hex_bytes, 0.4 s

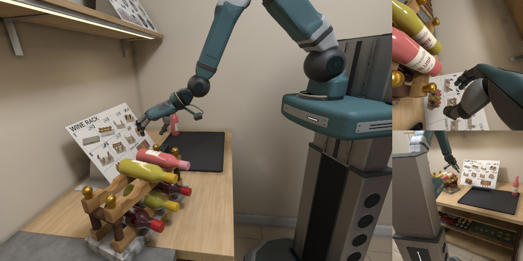R -170 238 668, -39 85 34, -87 -22 -45, 54, tips 15 12 124, 21 81 125, 4 81 125. Base. Camera 462, -1 34 94, 100 4 0

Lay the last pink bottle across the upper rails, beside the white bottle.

5516898FE89B918B7A70D800800800800800800800800800800800800
